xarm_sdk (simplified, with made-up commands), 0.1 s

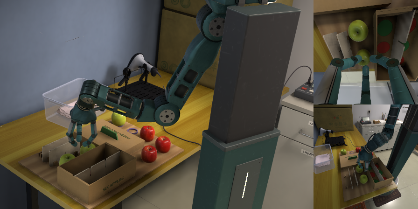R 332 345 861, 3 10 -99, -96 28 0, 24, tips 0 -20 153, 17 10 152, -17 10 153. Base. Camera -961 928 1714, 74 -52 -44, -54 -84 9
arm.set_servo_cartesian([332.5, 344.6, 861.1, 179.8, 6.1, -106.5])
arm.set_gripper_position(136)
arm.move_thumb(0.0, -20.4, 152.7)
arm.move_index(17.3, 10.0, 152.4)
arm.move_middle(-17.4, 10.0, 152.5)
base.move(0.0, 0.0, 0.0)

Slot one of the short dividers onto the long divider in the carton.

arm.set_servo_cartesian([357.4, 354.9, 858.1, 180.0, 4.0, -114.5])
arm.move_thumb(0.0, -20.6, 152.3)
arm.move_index(17.5, 10.0, 152.3)
arm.move_middle(-17.5, 10.1, 152.5)
